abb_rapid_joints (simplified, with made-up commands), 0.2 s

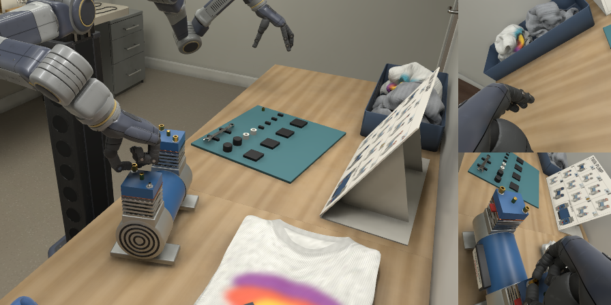R joints 84 86 -82 68 119 -87 -75, 429 -469 978, 0 0 -100, 50 86 0, 1, tips 19 35 106, 18 57 109, 7 44 71, -10 40 63, -22 39 56. L joints 93 47 -51 116 50 -98 5, 374 447 975, 0 0 -100, -97 -26 0, 96, tips 15 12 123, 21 -106 124, 4 -106 125, -13 -107 122, -28 -104 102. Torso joints 556. Base. Camera 857 -1070 1425, -33 81 -49, 91 40 5
T_ROB_R: MoveAbsJ [83.9,86.2,-82.1,68.2,119.3,-86.6,-75.4], v10, fine, tool0;
T_ROB_R: g_MoveTo 0.9;
T_ROB_R: Set_thumb [18.8,34.5,106.2];
T_ROB_R: Set_index [18.3,57.0,108.8];
T_ROB_R: Set_middle [6.6,43.8,70.5];
T_ROB_R: Set_ring [-9.7,40.3,63.2];
T_ROB_R: Set_little [-21.8,39.3,56.5];
T_ROB_L: MoveAbsJ [92.8,46.7,-51.4,115.8,49.6,-98.0,4.8], v10, fine, tool0;
T_ROB_L: g_MoveTo 96.0;
T_ROB_L: Set_thumb [15.1,12.0,123.1];
T_ROB_L: Set_index [21.1,-105.7,124.2];
T_ROB_L: Set_middle [4.0,-106.2,125.3];
T_ROB_L: Set_ring [-12.5,-106.9,121.5];
T_ROB_L: Set_little [-28.1,-104.4,102.2];
Set_torso [555.6];
Set_base [0.0,0.0,0.0];

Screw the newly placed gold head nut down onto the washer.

T_ROB_R: MoveAbsJ [84.0,86.1,-82.1,68.3,119.2,-86.5,-75.3], v10, fine, tool0;
T_ROB_R: g_MoveTo 4.9;
T_ROB_R: Set_thumb [18.8,32.5,105.2];
T_ROB_R: Set_index [17.8,61.0,107.7];
T_ROB_R: Set_middle [6.6,43.8,69.7];
T_ROB_R: Set_ring [-9.7,40.4,62.4];
T_ROB_R: Set_little [-21.6,39.3,56.5];
Set_base [0.0,0.2,0.0];
